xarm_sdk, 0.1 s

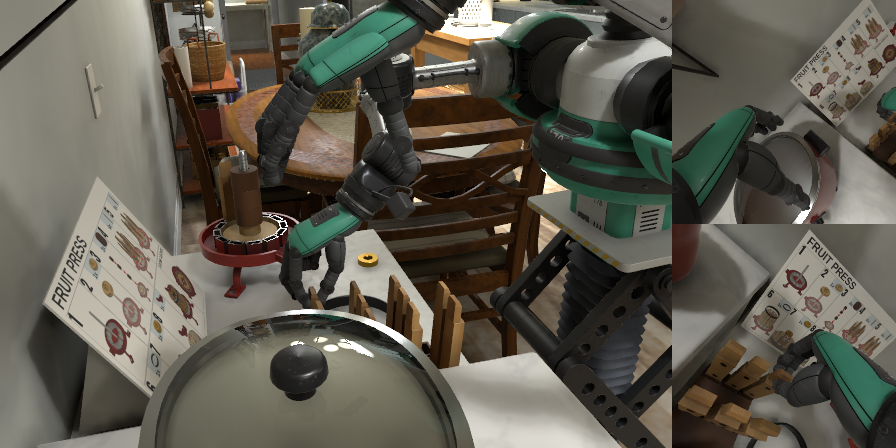R 533 90 158, 8 0 -100, 100 0 8, 5, tips 16 38 124, 23 58 125, 6 58 125, -10 40 63, -21 39 57. L 538 312 429, -1 -1 -100, -97 26 0, 96, tips 15 12 123, 21 -106 124, 4 -106 125, -13 -107 122, -28 -104 102. Base. Camera 649 781 591, -20 -89 -42, -97 23 -3
right.set_servo_cartesian([533.4, 90.4, 158.2, 175.5, -0.1, 89.9])
right.set_gripper_position(44)
right.move_thumb(15.5, 37.7, 124.0)
right.move_index(23.4, 57.7, 125.1)
right.move_middle(6.5, 57.7, 124.8)
right.move_ring(-9.7, 40.1, 62.9)
right.move_little(-20.9, 39.0, 56.8)
left.set_servo_cartesian([537.6, 312.1, 428.7, 179.8, -0.5, -105.2])
left.set_gripper_position(850)
left.move_thumb(15.1, 12.0, 123.1)
left.move_index(21.1, -105.7, 124.2)
left.move_middle(4.0, -106.2, 125.3)
left.move_ring(-12.5, -106.9, 121.5)
left.move_little(-28.1, -104.4, 102.2)
base.move(0.0, 0.0, 0.0)

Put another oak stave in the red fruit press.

right.set_servo_cartesian([532.2, 90.5, 178.8, 175.4, -0.1, 89.9])
right.set_gripper_position(0)
right.move_thumb(17.4, 56.4, 116.4)
right.move_index(21.9, 48.7, 121.3)
right.move_middle(5.3, 48.9, 120.1)
right.move_ring(-9.7, 40.1, 59.9)
right.move_little(-19.9, 39.0, 54.8)
left.set_servo_cartesian([537.4, 312.0, 428.9, 179.8, -0.5, -105.2])
base.move(0.0, -0.1, 0.0)
